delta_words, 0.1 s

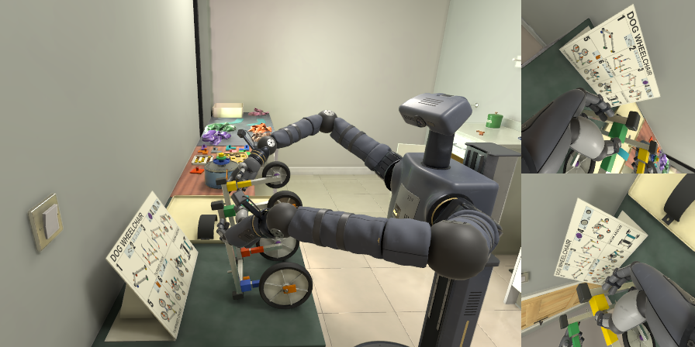R -84 417 1042, -18 4 -98, -62 77 14, 36, tips 15 21 125, 23 72 126, 6 72 125, -10 40 66, -21 39 60. L -73 415 800, -26 4 96, 61 -77 19, 37, tips 15 -21 124, 23 -72 125, 6 -73 125, -10 -40 66, -22 -39 60. Base. Camera 1523, 0 35 94, 100 -1 0

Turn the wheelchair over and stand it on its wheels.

R down 1 tipnear 3 cw 1 tipright 18 open 1t500499500m500500500r500500500l500500500 L down 1 tipaway 5 ccw 1 tipright 18 close 1t500500500i500500500m500499500r500500499l500500500 B500500500
